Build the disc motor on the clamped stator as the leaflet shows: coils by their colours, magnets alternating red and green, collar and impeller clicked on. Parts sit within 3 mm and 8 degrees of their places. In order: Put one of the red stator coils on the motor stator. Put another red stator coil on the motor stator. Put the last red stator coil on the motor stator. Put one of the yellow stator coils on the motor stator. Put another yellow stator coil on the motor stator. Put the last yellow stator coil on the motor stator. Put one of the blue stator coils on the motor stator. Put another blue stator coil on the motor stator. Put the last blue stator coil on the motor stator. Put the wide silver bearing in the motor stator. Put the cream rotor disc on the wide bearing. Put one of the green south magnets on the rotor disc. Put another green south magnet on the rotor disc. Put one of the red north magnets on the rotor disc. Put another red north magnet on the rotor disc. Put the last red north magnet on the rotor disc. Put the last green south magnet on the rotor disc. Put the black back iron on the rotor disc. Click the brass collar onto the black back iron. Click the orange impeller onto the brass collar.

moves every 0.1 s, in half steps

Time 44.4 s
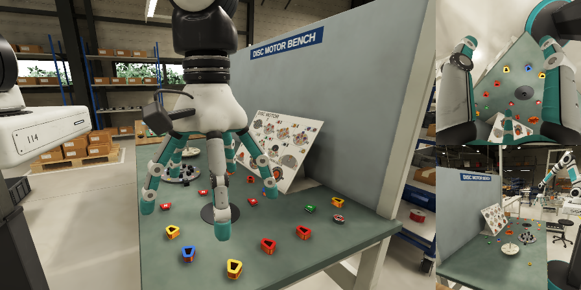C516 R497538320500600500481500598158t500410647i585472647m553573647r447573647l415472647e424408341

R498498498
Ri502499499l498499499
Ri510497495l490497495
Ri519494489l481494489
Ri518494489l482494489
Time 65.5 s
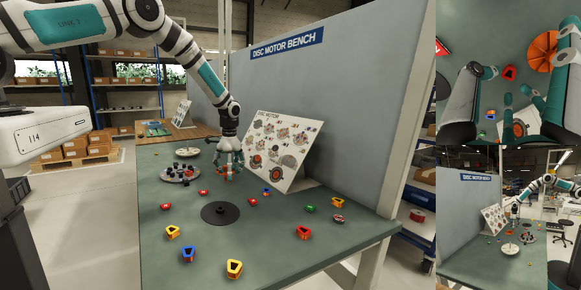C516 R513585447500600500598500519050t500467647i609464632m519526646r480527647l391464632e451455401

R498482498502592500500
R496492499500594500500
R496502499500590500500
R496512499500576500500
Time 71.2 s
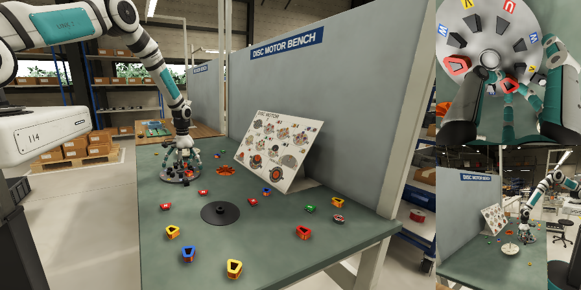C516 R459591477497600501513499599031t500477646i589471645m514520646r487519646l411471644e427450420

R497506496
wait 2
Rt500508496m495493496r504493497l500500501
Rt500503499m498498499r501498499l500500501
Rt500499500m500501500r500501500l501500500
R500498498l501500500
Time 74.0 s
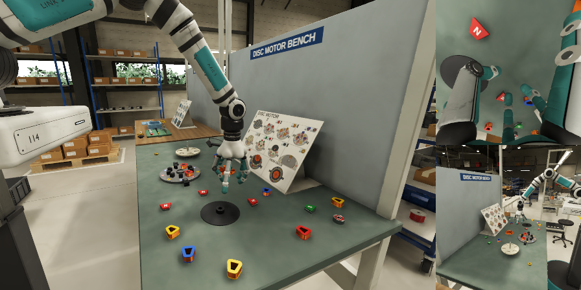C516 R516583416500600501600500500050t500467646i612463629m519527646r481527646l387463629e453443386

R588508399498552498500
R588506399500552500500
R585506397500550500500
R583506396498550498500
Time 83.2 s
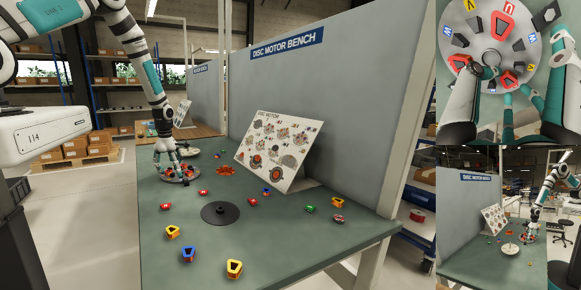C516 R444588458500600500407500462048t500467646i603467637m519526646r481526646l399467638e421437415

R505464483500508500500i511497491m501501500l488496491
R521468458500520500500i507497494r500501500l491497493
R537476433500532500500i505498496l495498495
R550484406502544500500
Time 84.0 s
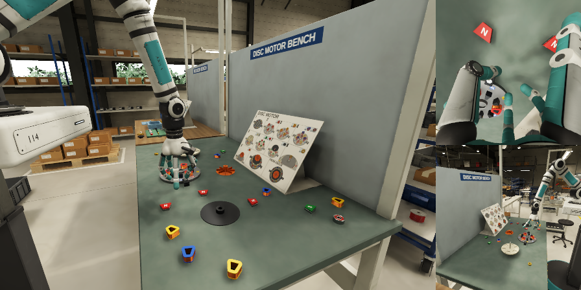C516 R464581422501600502402500522050t500467646i611464631m519526646r481527646l388463630e432426395

R564500383500558498500l499500499
R564502383500560498500i502499498
R562504383500560498500i503499497
R562506381499562496500
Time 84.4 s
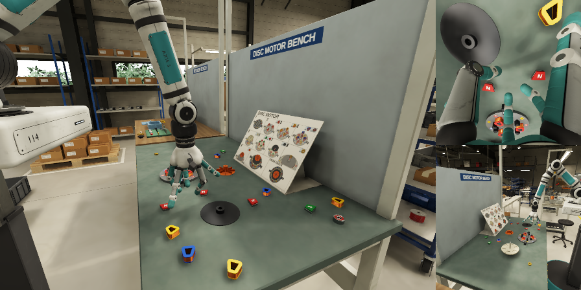C516 R478582397502600502422501563050t500467646i612464630m519526646r481527646l389464631e441425381

R562506381499564496500i501500499
R562506381498564498500i501500499
R560508382498564498500
R560508382497564496500i502499498
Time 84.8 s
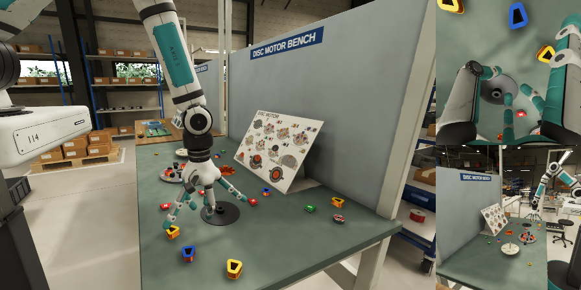C516 R492584371504600500461502592050t500467646i611464631m519526646r481527646l389464631e449427365

R560508380497564496500
R558508382498564498500
R553510389498564498500
R546512406498556498500
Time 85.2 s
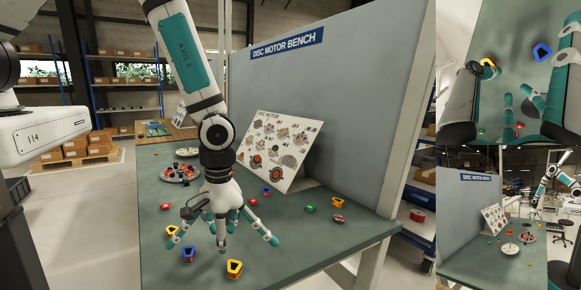C516 R504586346504600497508502600050t500467646i613463629m519526646r481527646l389464631e454432351

R536514427498546498500
R522514453498532498500
R512510476498520498500
R504506489498510498500
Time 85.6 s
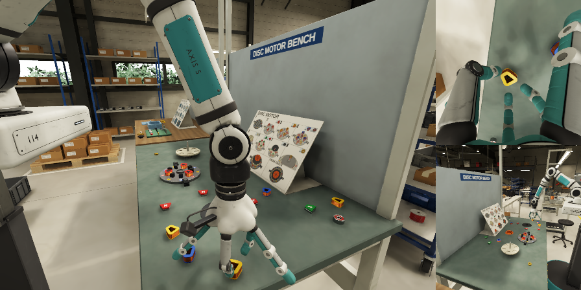C516 R508589337504600495529503596050t500467646i613463629m519526646r481527646l389464631e458436345

hold
R498498500500500500500
R498498500
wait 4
R498498500
hold
hold
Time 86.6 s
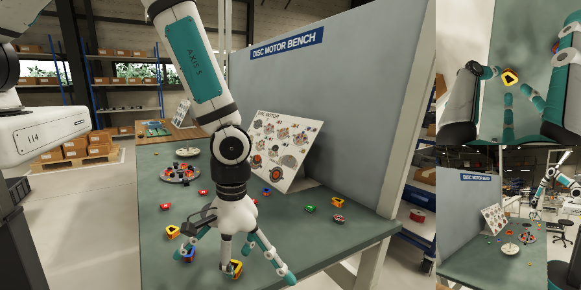C516 R508589337504600495530504595050t500467646i613463629m519526646r481527646l389464631e458437345

hold
R498520500t500502500m498498500r502498500
R500538502500502500500t500505500m496495500r504495500
R500530502t500509500m495493500r505492500
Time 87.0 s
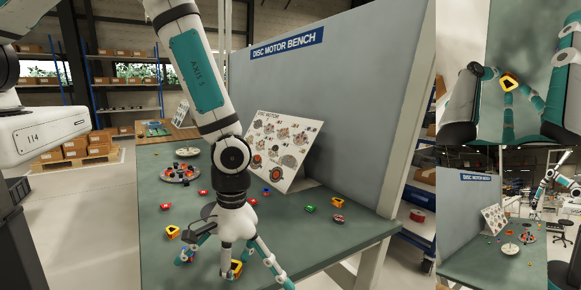C516 R508595338503600495531504595043t500470646i613463629m517524646r483524646l389464631e460440345

R500510500t500509500m498497500r502496500
Rt500504500m497496500r503496500
Rm499499500r501499500
Rt500503498i499500501m497496498r503496498l499500499
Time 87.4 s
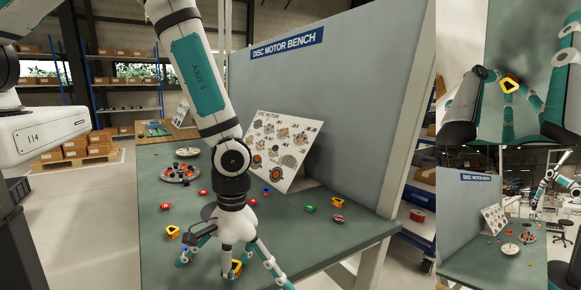C516 R508595338504600495531504595034t500475646i613463629m515521647r485520647l389464631e461441345

Rt500508496i496501504m495493496r505493496l502501502
Rt500512494i493503506m494491495r506491495l505502505
Ri493503506l507502506
R498496498i494502505l507502506
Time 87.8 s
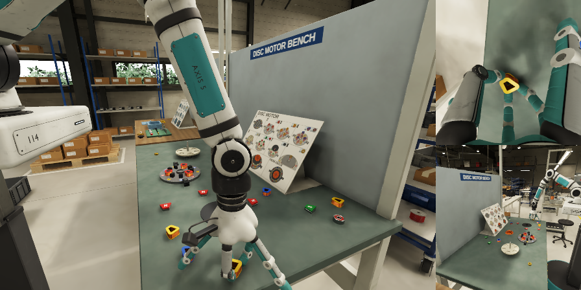C516 R508595338504600495531504595031t500477645i606466635m514520646r486519646l394466636e461441345

R498490500i494502505l506502504
R498480500i494502504m494491496l504501503
R498470500500502500500i494502504l504501503
R498464500500512500500l505501503
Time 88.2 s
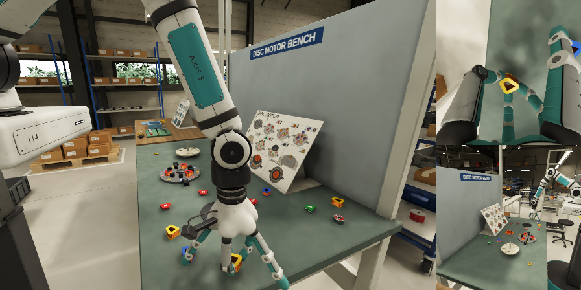C516 R508591338504600495532504595031t500477645i599468640m514520646r486519646l400467640e459438345

R495460507500526500500i495501503l501500501
R488460522500548500500
R479458542500566500500i496501502m495491495l501501500
R470464562500574500500i497501501l501501500
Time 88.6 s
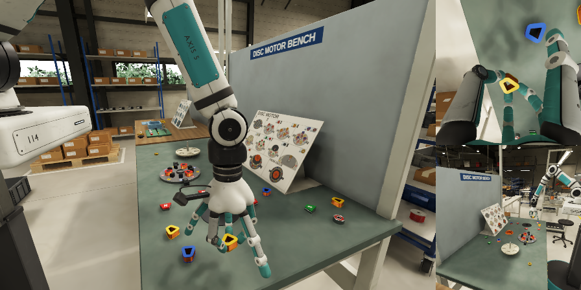C516 R505582345502600494567504574031t500477645i594469643m514519646r486519646l402468641e454432349

R463474578500578500500i497501501l502501501
R457484587500580500500i497501502l504501502
R454488594502580500500i496501502l505502503
R450492598502580500500
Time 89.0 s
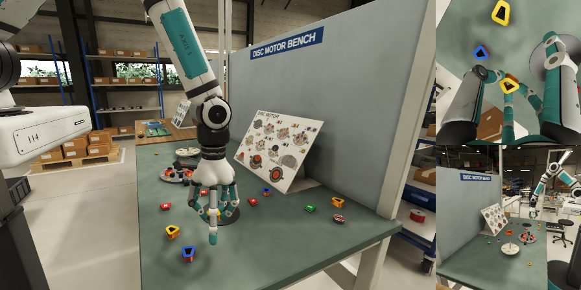C516 R496579365498600494597503523031t500477645i590470645m514519646r486519646l406470643e450427359

R447496601502580500500i499501500l504501502
R445498601502582502500i499501500
R443496602502582502500
R441498602502582500500
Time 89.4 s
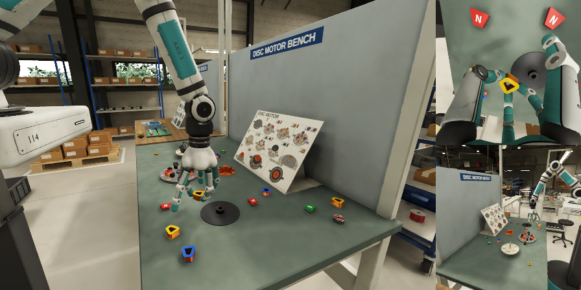C516 R484578388495600496593503463031t500477645i589471645m514519646r486519646l409470645e445425372

R441500602502582500500m495491495l502501501
R441502604502582500500
R441502604502582502500
R439504604502578502500
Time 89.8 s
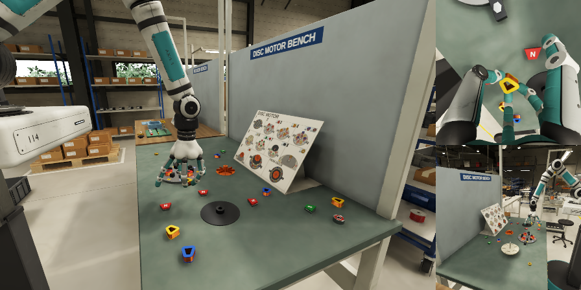C516 R472579411494600499554503416031t500477645i589471645m514519646r486519646l411471645e439425384

R439504604502576500500
R440506606502574500500
R442506606502572500500
R445510603502570500500
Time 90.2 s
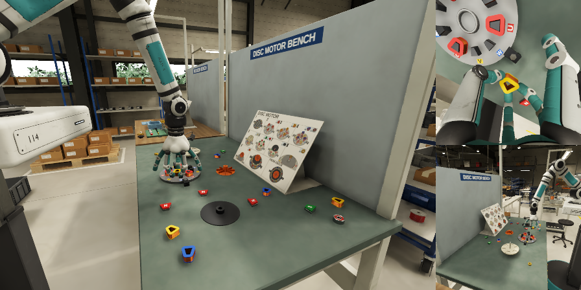C516 R459581434495600502502502400031t500477645i589471645m514519646r486519646l411471645e431427397

R448514597502568502500
R457516579502560502500
R468518559502550500500
R482516534502536500500
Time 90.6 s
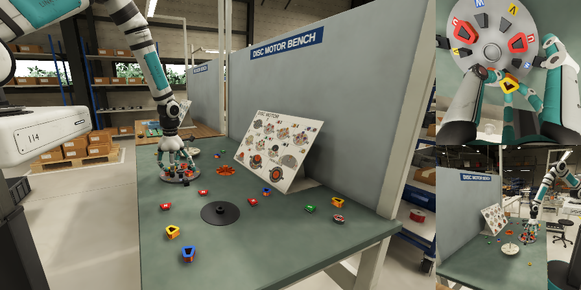C516 R451585451496600504461502408031t500477645i589471645m514519646r486519646l411471645e426432407

R490512514502524500500
R496506503502512500500
R498500498502504500500
hold
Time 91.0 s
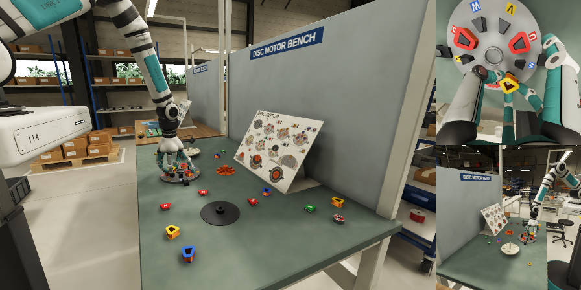C516 R450586452497600505453503412031t500477645i589471645m514519646r486519646l411471645e425433409

hold
hold
hold
Rm495490495r504491496
R499498496
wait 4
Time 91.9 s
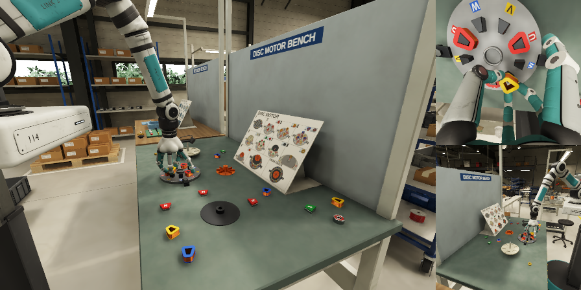C516 R450586452497600506453503412031t500477645i589471645m514519646r486518646l411471645e425433409

R500502500502500498500
R500504500501500496500
R498506498
R498508498
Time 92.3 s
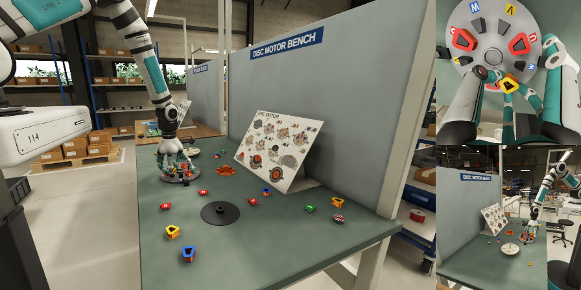C516 R450588452499600506453505412031t500477645i589471645m514519646r486518646l411471645e425434410

R500508498
R500506498
R500508498
R500508498
